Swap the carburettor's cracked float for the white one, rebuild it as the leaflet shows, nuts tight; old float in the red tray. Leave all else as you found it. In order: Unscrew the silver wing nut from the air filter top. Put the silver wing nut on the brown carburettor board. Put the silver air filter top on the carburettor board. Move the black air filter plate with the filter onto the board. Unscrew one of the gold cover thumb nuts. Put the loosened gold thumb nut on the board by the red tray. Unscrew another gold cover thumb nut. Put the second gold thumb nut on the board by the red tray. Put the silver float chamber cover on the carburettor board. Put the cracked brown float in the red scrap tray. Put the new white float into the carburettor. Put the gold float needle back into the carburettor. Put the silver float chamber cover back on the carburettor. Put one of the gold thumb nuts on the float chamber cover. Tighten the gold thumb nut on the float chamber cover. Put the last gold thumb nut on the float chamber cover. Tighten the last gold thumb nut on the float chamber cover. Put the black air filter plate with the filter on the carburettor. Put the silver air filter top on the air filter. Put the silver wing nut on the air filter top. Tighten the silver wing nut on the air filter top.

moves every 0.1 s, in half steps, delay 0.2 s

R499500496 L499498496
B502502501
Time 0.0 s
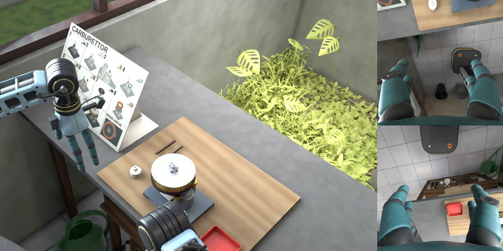C543 R491699342500600500441500581112t519434631i519566631m481566631r481434631e530657277 L433694432500600500559500419112t519566631i519434631m481434631r481566631e365659402

B506509503
B512518506
B518527509
R497500509 B524534512
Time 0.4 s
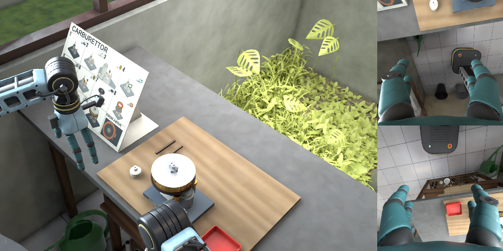C543 R491699346500600500441499580112t519434631i519566631m481566631r481434631e530657283 L432693435500600500560500420112t519566631i519434631m481434631r481566631e364659406

B529542514
B533548516
B536552517
B537555519
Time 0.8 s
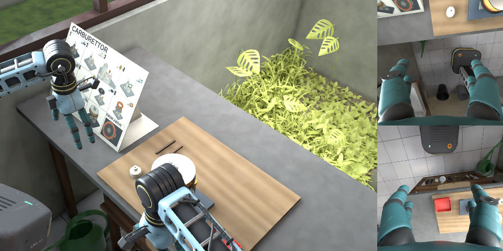C543 R488699370500600500437500578112t519434631i519566631m481566631r481434631e530657308 L425694456500600500563500422112t519566631i519434631m481434631r481566631e359659424

B538557519
B539558519
B538556519
B536553518
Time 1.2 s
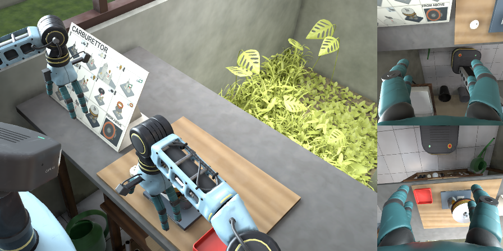C543 R482699402500600500433500574112t519434631i519566631m481566631r481434631e527657342 L414694485500600500567500426112t519566631i519434631m481434631r481566631e350659449

B533548516
B530543514
B525536512
B519528510
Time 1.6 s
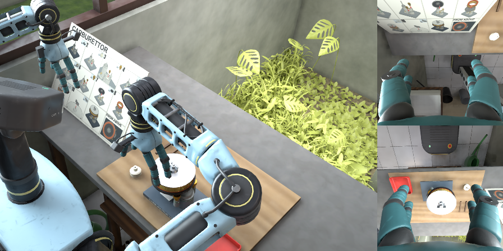C543 R475699431500600500430500571112t519434631i519566631m481566631r481434631e524657372 L404694510500600499571500429112t519566631i519434631m481434631r481566631e341659471

B513519507
B507511504
hold
hold
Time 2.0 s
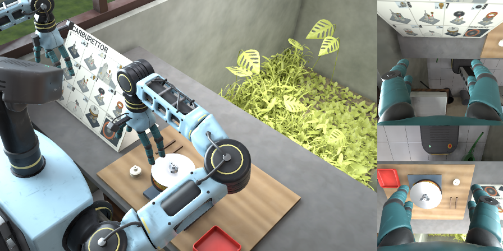C543 R472699443500600500428500569112t519434631i519566631m481566631r481434631e522657385 L398694521500600500572500431112t519566631i519434631m481434631r481566631e337659480

hold
hold
hold
hold
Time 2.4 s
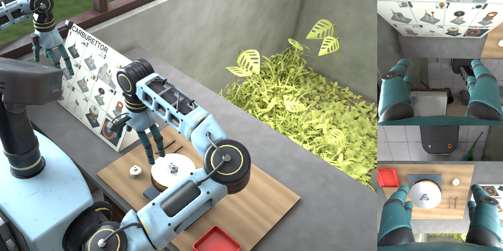C543 R472699442500600500428500570112t519434631i519566631m481566631r481434631e521657385 L399694520500600500572500431112t519566631i519434631m481434631r481566631e337659480

hold
hold
R508494497500520500500t500506500i500494500m500494500r500506500
R516490497500544500500t500512500i500488500m500488500r500512500
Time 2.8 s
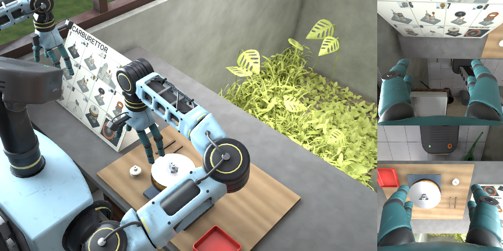C543 R472699442500600500428500570112t519434631i519566631m481566631r481434631e521657385 L399694520500600500572500431112t519566631i519434631m481434631r481566631e337659480

R526496500500578500500t500511500
R536506500502604500500t500511500i500489500m500489500r500511500e508488476
R542518499502620500500t500511500i500489500m500489500r500511500e510490474
R544526499502626500500t500511500i500489500m500489500r500511500e510490474
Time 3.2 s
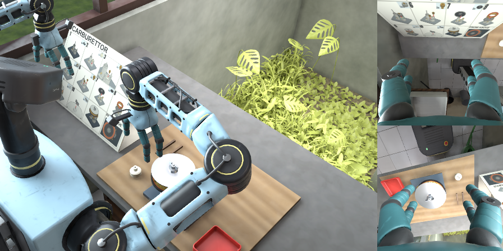C543 R476699443500600500469500595087t519449631i519552632m481552632r481448632e522655383 L399694520500600500572500431112t519566631i519434631m481434631r481566631e337659480

R544530499500628500500t500511500i500490500m500490500r500510500e510494476
R545534501500630500500t500511500i500490500m500490500r500510500e510496478
R545536501500628500500t500511500i500489500m500489500r500511500e509498480
R544538499502628500500t500512500i500489500m500489500r500511500
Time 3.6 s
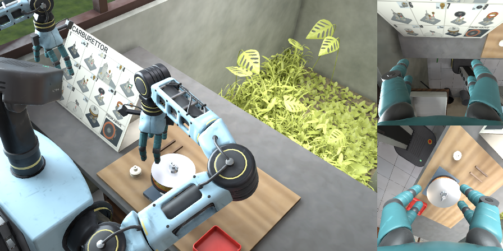C543 R484705443499600500545500589061t519463632i519540632m481540632r481460632e524654378 L399694520500600500572500431112t519566631i519434631m481434631r481566631e337659480

R544540499502628498500t500512500i500489500m500489500r500511500
R542540499502626498500t500506499i500488499m500488499r500512499
R536538498500606500500t500505499i500494499m500494499r500506499e505502491
R528532499500580500500t500502500i500494500m500494500r500506500
